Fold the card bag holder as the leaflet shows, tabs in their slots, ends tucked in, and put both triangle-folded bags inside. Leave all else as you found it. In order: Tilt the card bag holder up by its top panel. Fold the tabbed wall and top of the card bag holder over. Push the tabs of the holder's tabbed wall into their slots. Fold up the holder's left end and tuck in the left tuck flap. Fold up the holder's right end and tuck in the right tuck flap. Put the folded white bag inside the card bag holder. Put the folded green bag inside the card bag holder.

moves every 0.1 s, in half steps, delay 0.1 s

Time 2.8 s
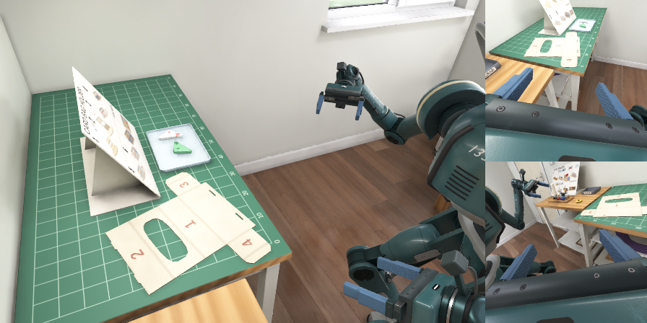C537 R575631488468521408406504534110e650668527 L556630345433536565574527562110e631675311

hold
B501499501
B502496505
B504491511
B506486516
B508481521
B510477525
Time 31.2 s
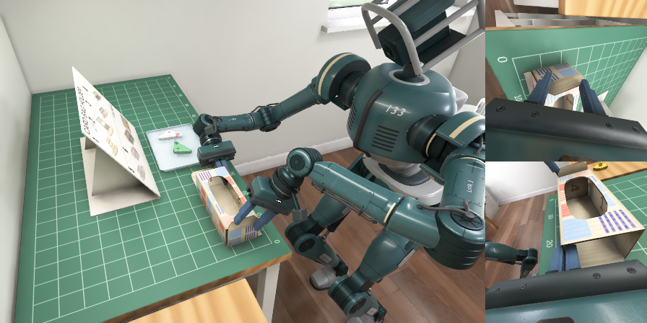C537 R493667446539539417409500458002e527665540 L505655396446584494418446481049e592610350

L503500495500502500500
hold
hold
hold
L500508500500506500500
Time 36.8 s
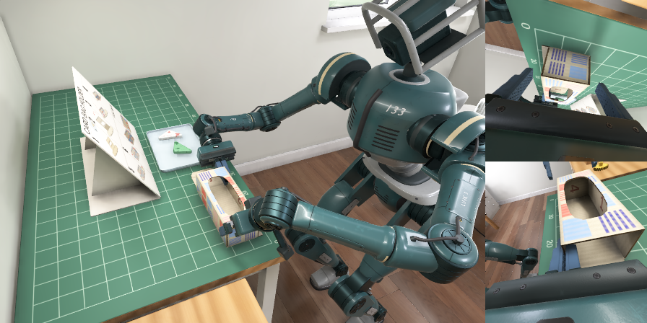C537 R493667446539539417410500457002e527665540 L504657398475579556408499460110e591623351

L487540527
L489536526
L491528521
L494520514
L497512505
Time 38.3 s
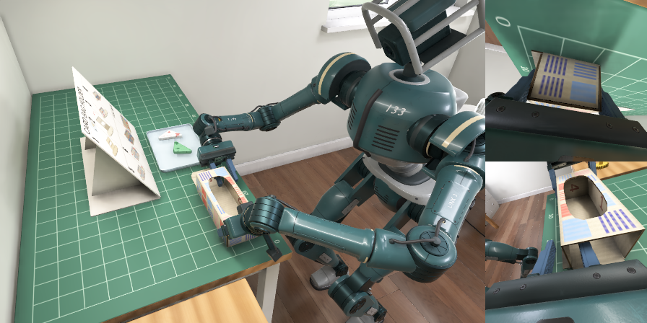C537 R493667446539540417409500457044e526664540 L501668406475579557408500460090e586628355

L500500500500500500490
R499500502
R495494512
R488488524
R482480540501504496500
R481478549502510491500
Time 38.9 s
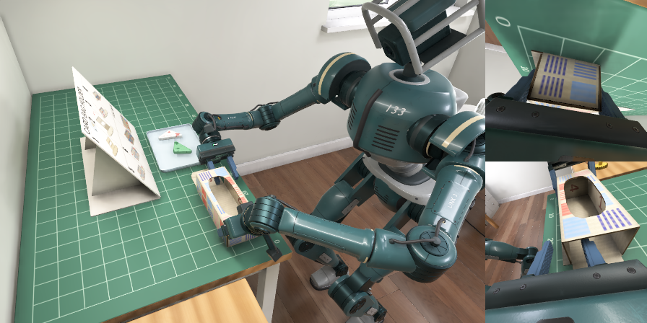C537 R492666449539540417410500457049e526664541 L501668406475579557408500460090e586628355

R491480550502526477500
R502484545504542462500
R511488540505554451500
R515492537504560447500e567500583 L500498500
R515494537504564443500e570488584 L500486500
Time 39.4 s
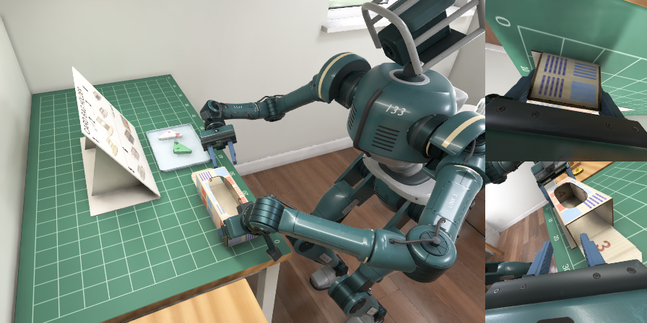C537 R490661461523534409404526486049e534662557 L501668406475579557408500460090e586628355

R515494537504564441500 L500470500
R515494539504564443500 L501450496500498500500
R515498537504562443500 L500436492500496500500
R508500527504556447500e524428556 L497430490500496500500
R500502515503552451500e505442534 L497434490500496500500
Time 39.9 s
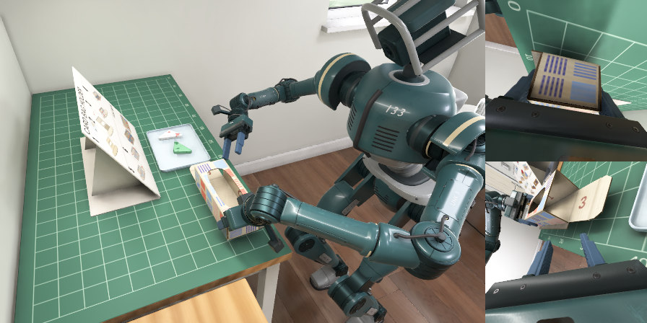C537 R494660472485537408438568538049e550651579 L501659405474579556409500458090e586623354

R493504504503550453500e495488504 L497440490500496500500
R482508495505550451500e487544470 L500448492500496500500
R474510489506554448500e471564448 L500458494
R471512485506556446500e453554436 L499476496
R471514485506558446500 L499492498
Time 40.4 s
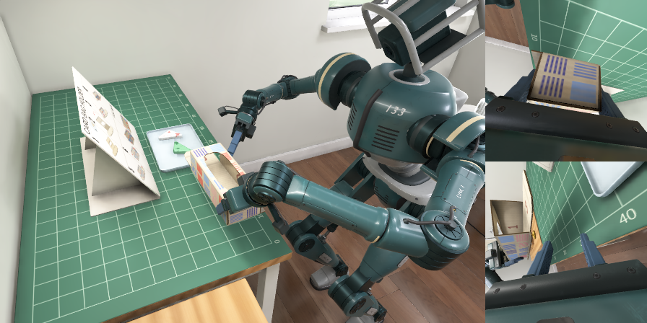C537 R491661472464553423496582558049e548652577 L500644403473579555410500455090e586616353

R475510486506548455500
R482506488503534468500
R479506485501518483500e468500468
R472504481e472496475
R470502482e478500475
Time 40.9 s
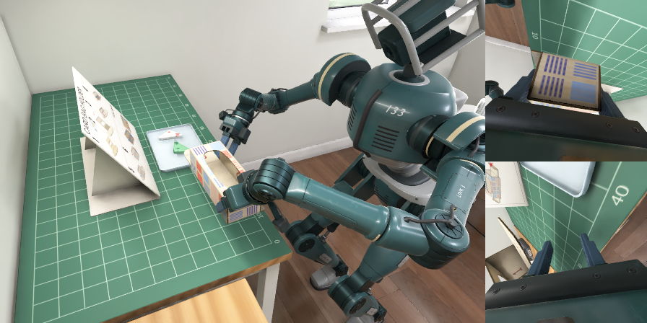C537 R485664468459569440544573553049e536659563 L500643403473579555410500456090e586616353

R473500485 L500504500502498499500
R483498490500500500500 L500516500
R493498496 L500532500
L500548500
R500500500500500500500 L500556500
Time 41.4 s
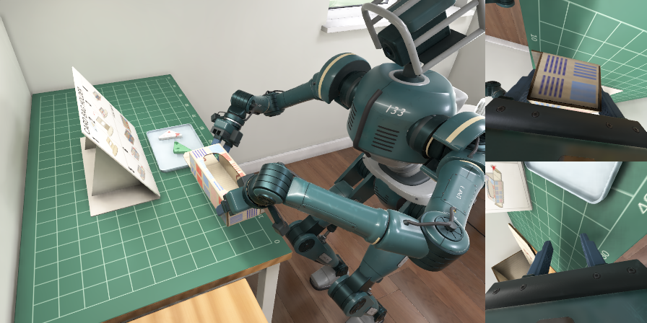C537 R479664465459569440544572553049e532659558 L500646403472579555411501455090e586617353

R501500498505498496500 L500560500498502501500
R503500497509496493500 L502560499
R503500495512494490500 L504558499495502497500
R503500495514494490500 L503554497493504496500
R504496493512496492500 L502542499
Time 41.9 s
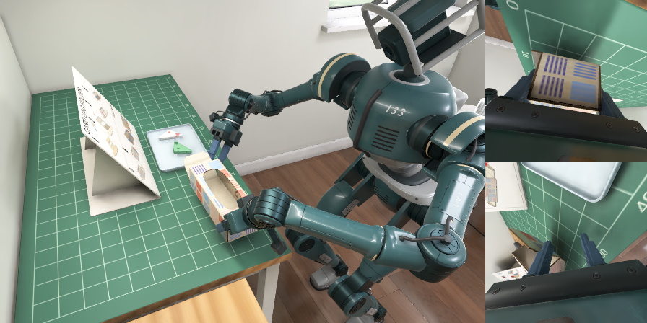C537 R480664464464574443546567559049e529658556 L500661403471578556412500453090e588625353

R504492491510496493500 L504534499493504496500
R499488488510498493500 L502520499
R494486487509502493500 L500510500
R495490491
L500504500
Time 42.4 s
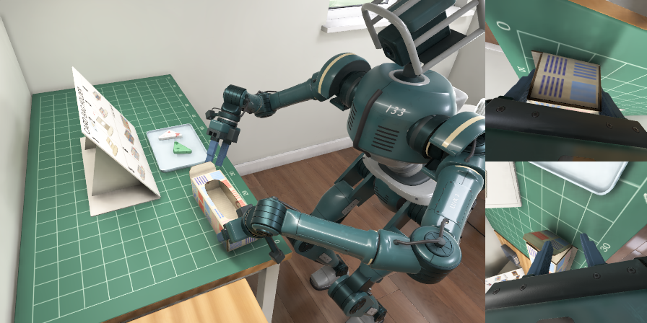C537 R480662462471582451549557566049e522655548 L500668403473579554411500455090e588627353

hold
hold
hold
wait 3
R489494482502506499500
R478488465503512497500
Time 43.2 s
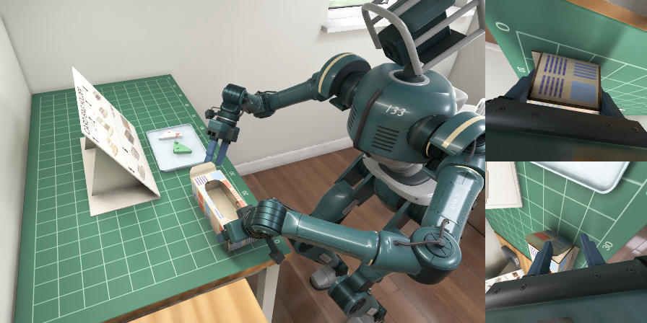C537 R479661461471583452550556566049e522655547 L500668403473579554411500455090e588627353

R472486454503514497500
R477490455502510499500 L500502500
R487494460500506500500
R495496468
R503496474
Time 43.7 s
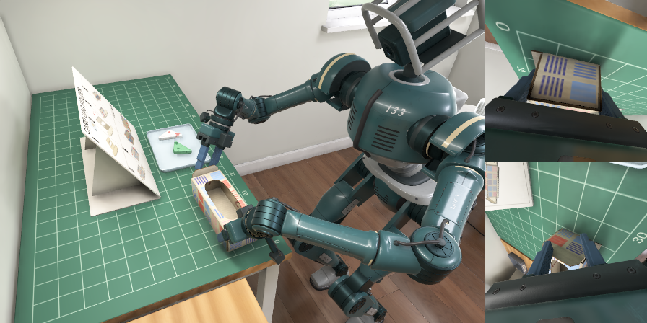C537 R474659450468584456556554562049e516653534 L500668403473579554411500455090e588627353

R508498477
R510498478
R511502480
R511506487
hold
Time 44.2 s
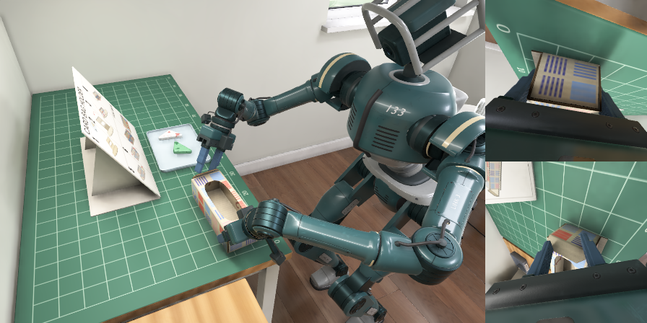C537 R475657446466583456557555561049e515653530 L500668402472579554411500454090e588627353

R504506499501500498500
R502502506501506498500
R502494508501514498500
R500488508499520498500
R500488508499518498500
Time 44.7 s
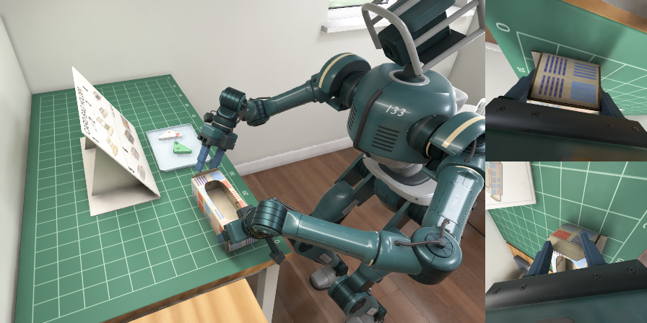C537 R475656447464584459562554557049e515653529 L500668403472579554411500455090e588627353

R498492509501512498500
hold
R499500502500498500500
hold
R498500501
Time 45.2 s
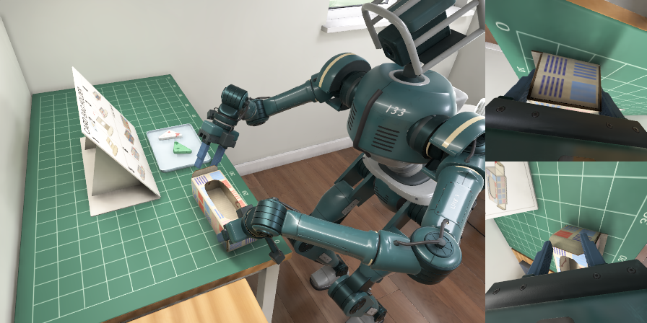C537 R475655449462584462566554553049e514652528 L500668403472579554411500455090e588627353

hold
hold
R498506501500494500500
R496512501501488502500
R495514504505480503500
R493514504510472506500
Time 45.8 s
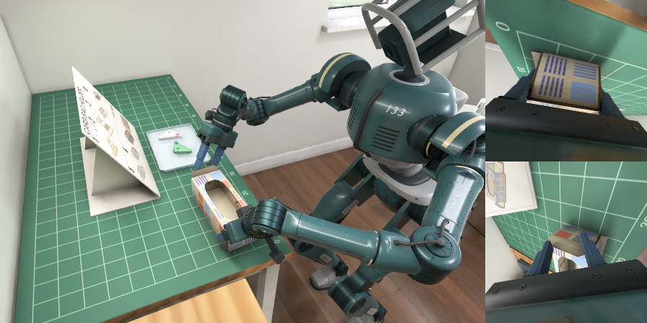C537 R474656449463584460563554556049e514652530 L500668403473579554411500455090e588627353

R491518505514466506500
R490520503517466508500
R492522502523472508500
R494522502526480509500
R496520501524490510500
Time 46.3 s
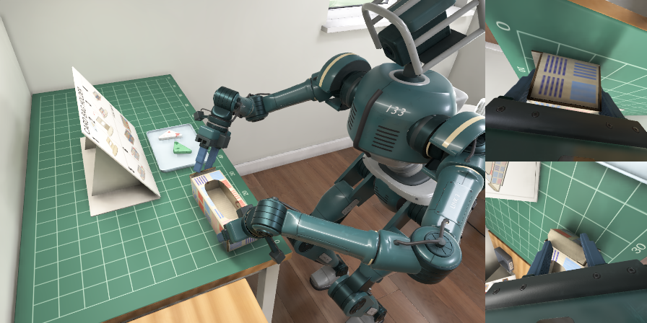C537 R473659450468587462541549577049e513649531 L500668403472579554411500455090e588627353

R498518501519498509500
R501514498510510506500
R505514496503522503500
R509514495499528504500
R511514495499528502500e500502492
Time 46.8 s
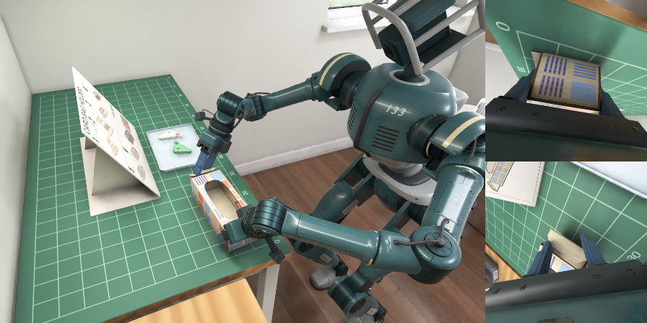C537 R472660450460588474540542581050e512648528 L500668403473579554411500455090e588627353

R511514495496530499500e497494497
R509510495491528498500e496490501
R505506496494518500500e496494501
hold
hold
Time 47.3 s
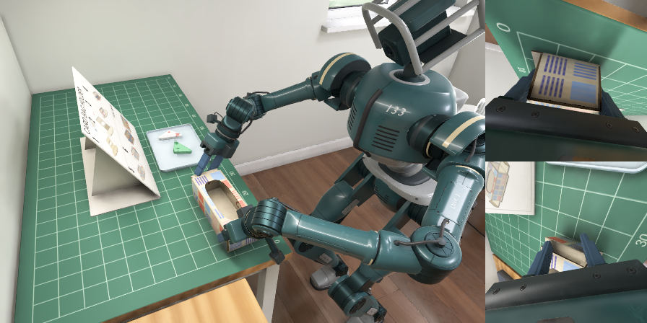C537 R474661449453586479555547568049e511646528 L500668403473579554411500455090e588627353

hold
R504498499490504493500
R506490498480506487500
R506482498475514486500
R506480498476520488500
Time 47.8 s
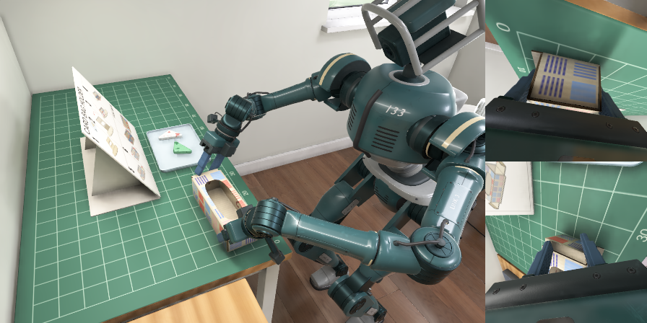C537 R474660449456586474559550563049e512647529 L500668403473579555411500455090e588627353

R507482496479524491500
R507484494485522492500
R506490490493516496500
R505496488498508499500
R506500490
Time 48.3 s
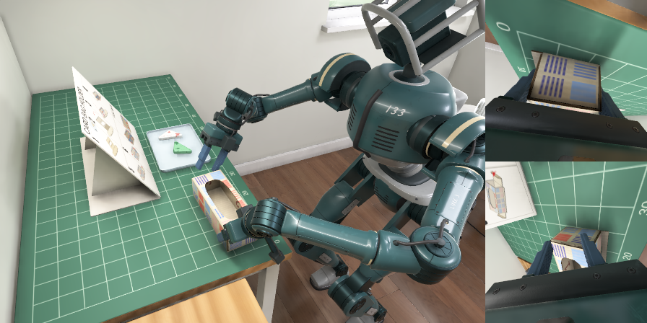C537 R476656448457584468573553543049e513649528 L500668403473579555411500455090e588627353

R504500493
R504500493
R503500495
R497500505
R492498515
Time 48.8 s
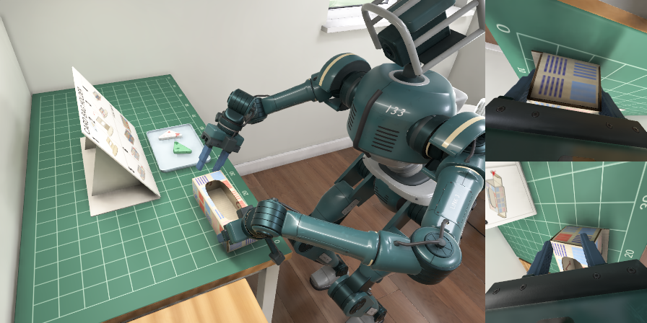C537 R476656447456585469573553542049e512649527 L500668402473579555410500456090e588627353

R487494527
R485494529
R490496517
hold
hold
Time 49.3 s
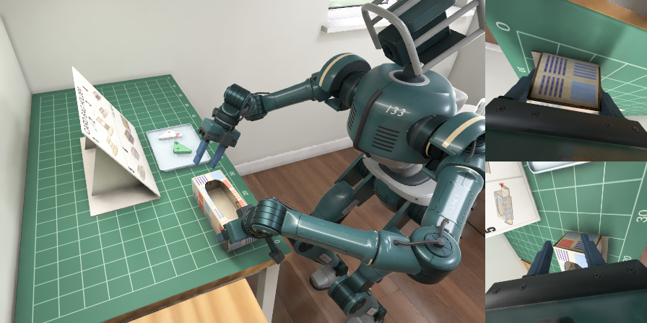C537 R474654452457584468573553542049e513649531 L500668403473579554411500455090e588627353

R489498520500502494540 L500502500498500499520
R477494542501504489540
R459490568501506483540
R450488587502506477537 L499498498
R442488597501506475500 L502490493
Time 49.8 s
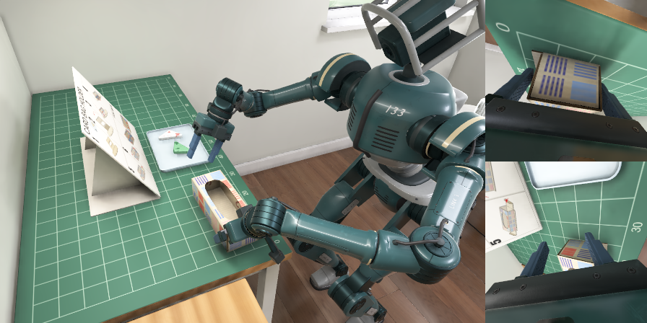C537 R469653460463588470578547540069e513647536 L500668403473580554411500455110e587627354

R441490600503508474500 L507480488
R442496602505508474500e496454537 L511466480
R442500602505508474500e494450531 L515456473
R442504602505510474500e493452519 L525442470
R441508600505510474500e488452503 L534434472
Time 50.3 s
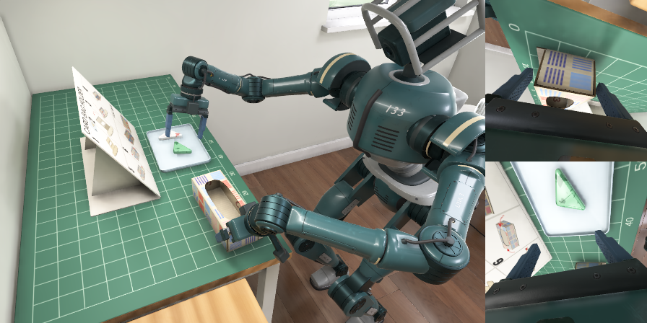C537 R454652487484595474590525536097e512636545 L502662399473580553411500455110e590624351

R442512602506508476500 L540424474
R444514595506508477500 L544420479
R457514575507506481500 L539434483
R469510552507506488500 L528454488
R483506528 L515476494
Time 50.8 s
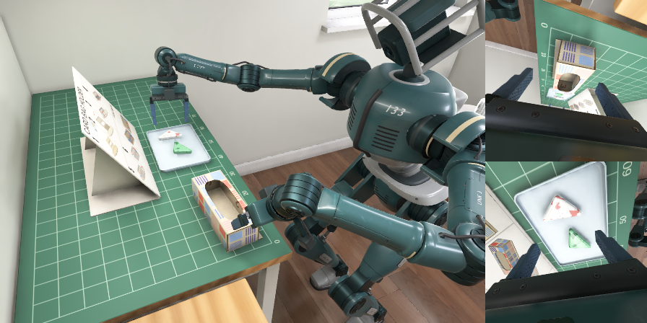C537 R440654512504598478596503530097e507623540 L512643392473580553411500455110e598616346

hold
hold
hold
R500516500
R499534498500502500500
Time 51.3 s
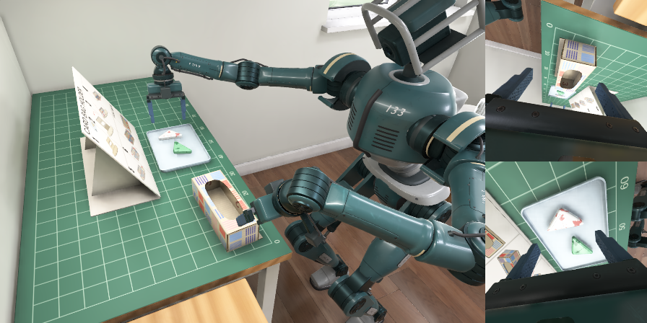C537 R438655515506598480596500528097e506621538 L514640391473580553411500455110e600615345

R499550498
R501556498500502500500
R501554498500502500500
R499544498
R499532498
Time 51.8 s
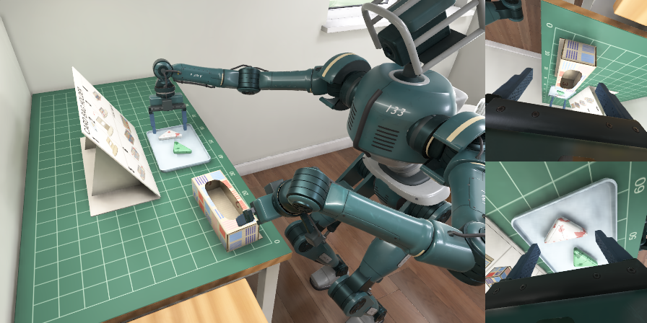C537 R438667515506598480596500527097e508627539 L514640391473580553411500455110e600615345

R500522500
R500510500
hold
hold
R500500500500500500485
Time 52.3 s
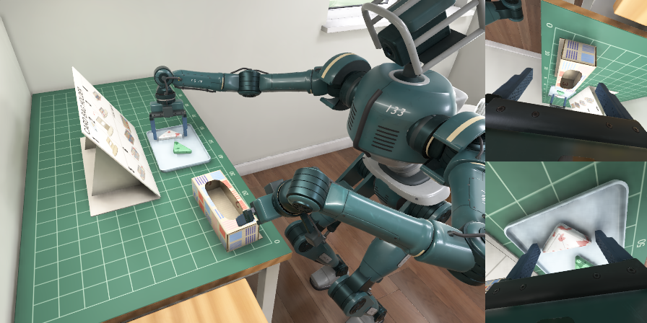C537 R438672515506598480596500526097e508629539 L514640391473580553411500455110e600615345

hold
hold
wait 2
R500500500500500500495
R500494500
R500480500
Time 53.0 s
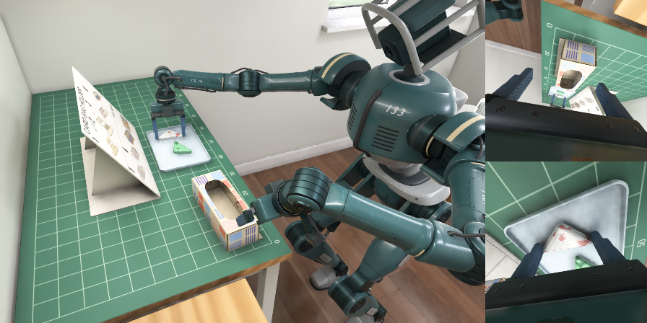C537 R438672515506598480596500526085e508629539 L514640391473580553411500455110e600615345

R501464498
R505448495500498500500
R513446480502488501500
R525452457503476503500
R539466433503464503500
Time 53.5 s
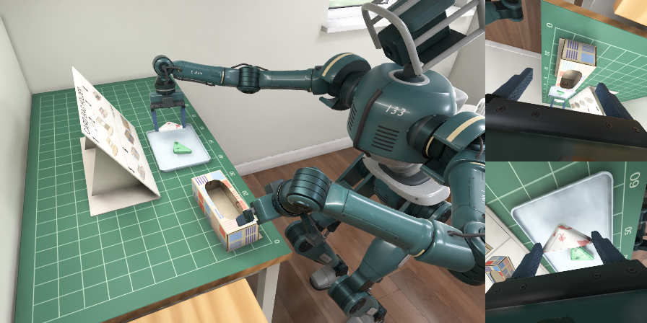C537 R440661512506598481595501532085e507625540 L514640391473580553411500455110e600615345

R549474417503454503500e498500494
R557478407505448503500e495488491
R558480404505448503500e492476486
R558482403502448501500e490468478
R558482403502448499500e489462470
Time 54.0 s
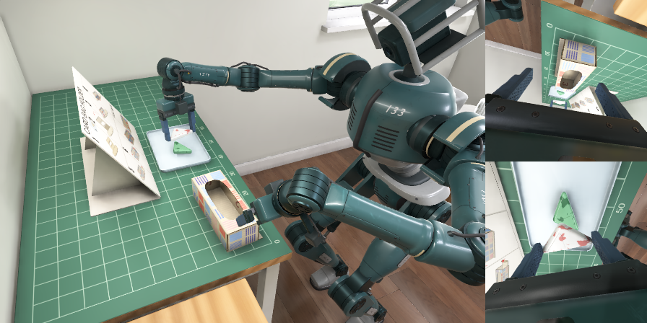C537 R453654489509599489572501569085e507624538 L514640391473580553411500455110e600615345

R558484404502448499500e490458465
R558486404502446499500e489462453
R556490405502446499500e490472444 Le501492498
R556496405502448499500e493484433
R558498403499448498500e497480430 Le501494498
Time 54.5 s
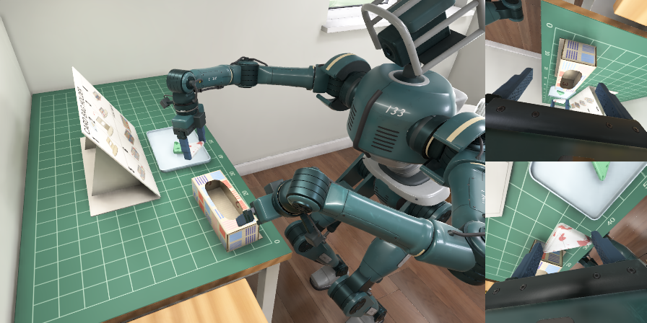C537 R468651463513599497531499595085e504614527 L514640391473580553411500455110e600615345

R558500403499446496500e501482425
R556500405501446496500e505482415 L500500500
R558500404501448496500e510478412
R556498405498448494500e517480408
R555502407498450494500
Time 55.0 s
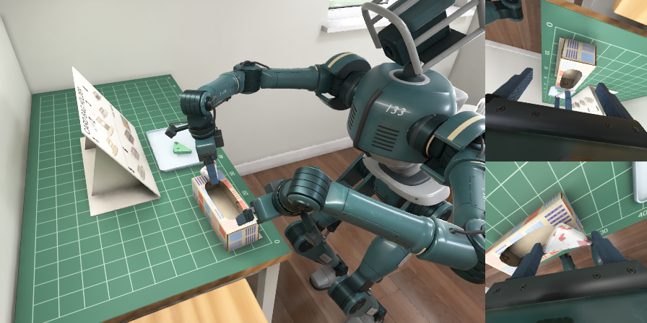C537 R484651438516599505482498598085e505609505 L514640391473580553411500455110e600613345

R546500420498456494500
R537498440499468496500
R523500464499480498500
R508500485
hold
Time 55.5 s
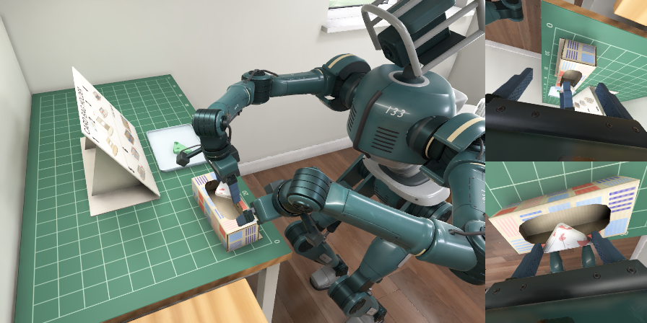C537 R493651422518598510453500588085e511608486 L514640391473580553411500455110e600614345

R500500500
hold
R500506500
R499516502
R497530503
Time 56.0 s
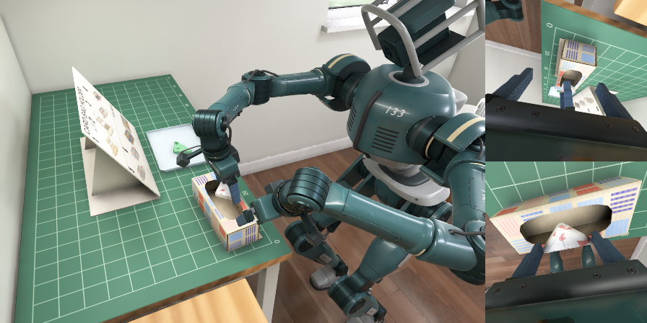C537 R493652421518598510453500588085e511608485 L514640391473580553411500455110e600614345

R498546501
R498556501
R498560501
R500558500
R500550500
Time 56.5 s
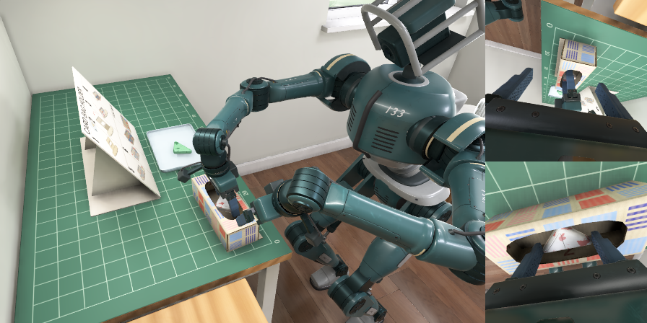C537 R493665422518598510453500588085e510614486 L514640391473580553411500455110e600614345

R500538500
R500524500
R500512500
R500504500
hold
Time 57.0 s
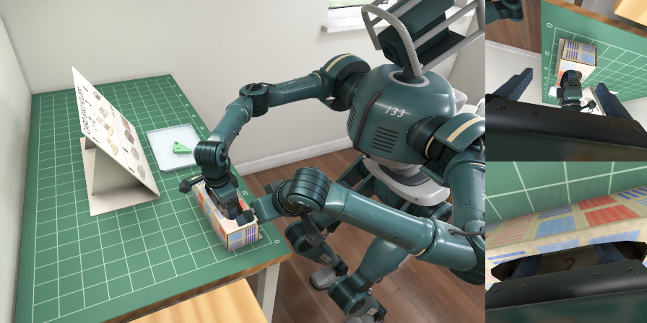C537 R493672422518598510453500588085e510618486 L514640391473580553411500455110e600614345

hold
R500500500500500500511
hold
hold
hold
R500494500
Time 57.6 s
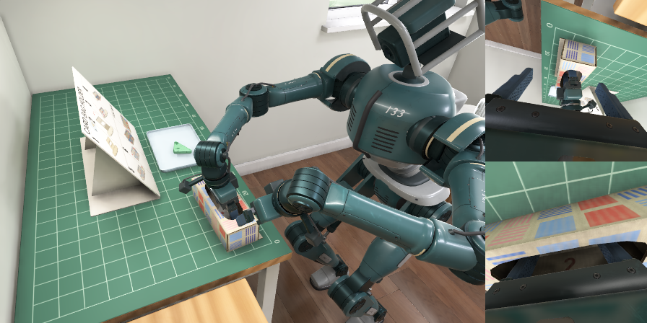C537 R493672422518598510453500588096e510618486 L514640391473580553411500455110e600614345

R500480500
R500462500
R500444500
R499436502
R498432507
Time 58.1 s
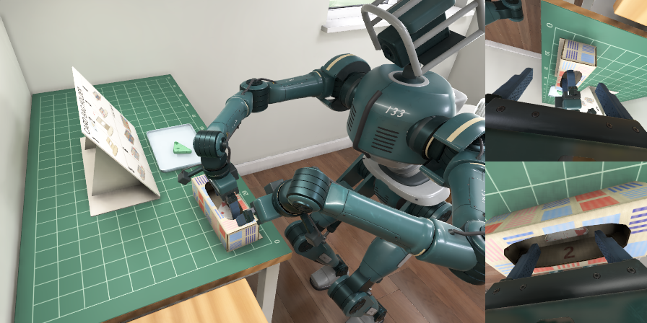C537 R493663422518598510453500588096e510615486 L514640391473580553411500455110e600614345

R488442522500498500500
R475456544500494500500
R461472569500490500500e480476554
R452482586500486500500e479478572
R446490596500486500500e480486576
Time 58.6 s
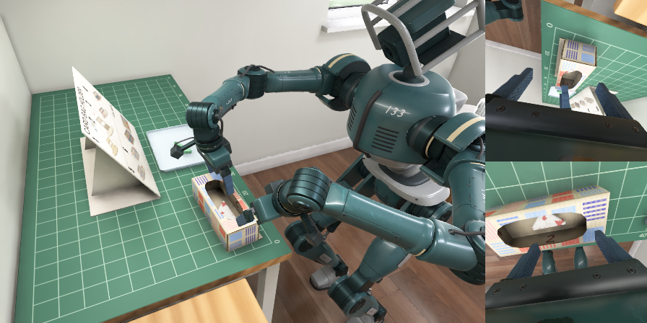C537 R486651433517598511448500586096e508607494 L514640391473580553411500455110e600614345

R445496599500486500500e486484577
R443498599500486500500e492482573
R443498599500486500500e494490566
R445502599500486500500e497498563
R445506601502486501500
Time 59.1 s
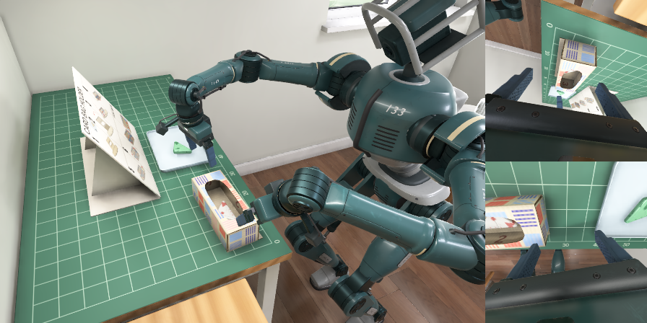C537 R472650460516598512438501578096e504603514 L514640391473580553411500455110e600614345

R445508599502484501500
R445510599500484500500
R444514597500486500500
R446516596500488500500
R455516582502488499500
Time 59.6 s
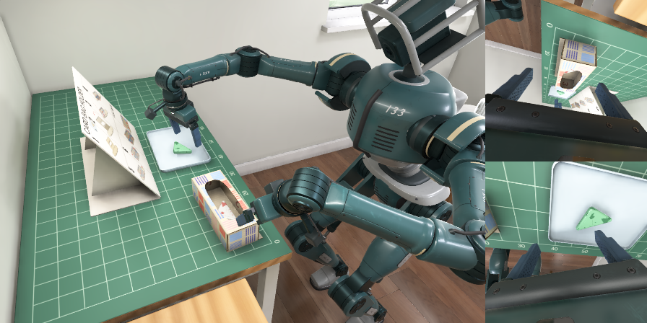C537 R457652486514598515428500569096e505605528 L514640391473580553411500455110e600614345

R466512562502490501500
R479506535
R490502515
R497500503500500500500
R500500500
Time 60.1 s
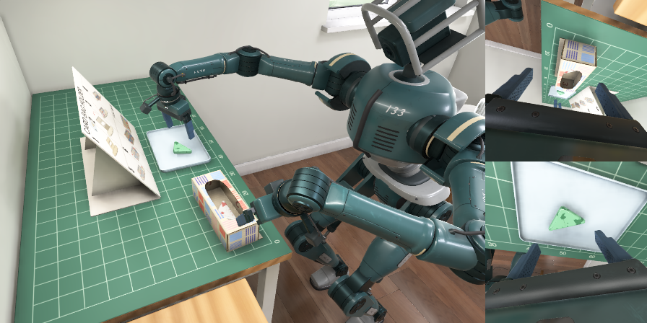C537 R451655498513598516424500565096e505606532 L514640391473580553411500455110e600614345

hold
R500508500
R500524500
R499540502
R499554504
R499556502
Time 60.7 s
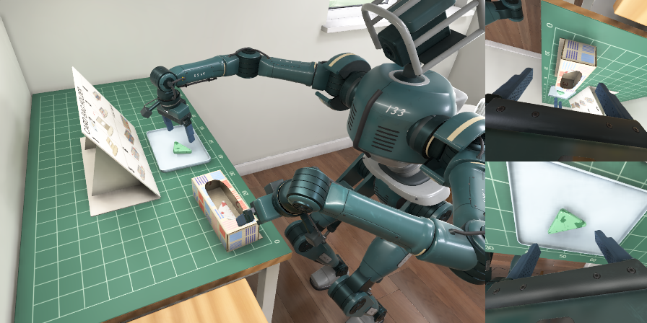C537 R451659498514598516424500565096e505608532 L514640391473580553411500455110e600614345

R498552501
R498538501
R500526500
R502516499
hold
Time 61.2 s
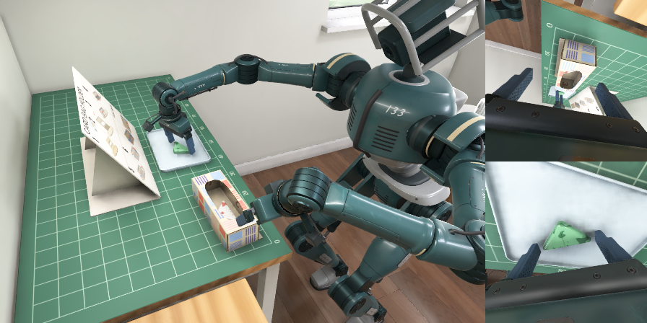C537 R450671498514598516424500565096e505613532 L514640391473580553411500455110e600614345

hold
hold
hold
R500500500500500500486
hold
hold
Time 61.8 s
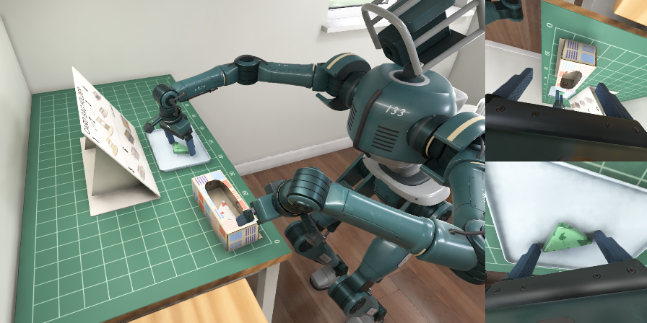C537 R451672498514598516424500565092e505613532 L514640391473580553411500455110e600614345

hold
R500498500
R498486501500500500495
R500472500
R503454495
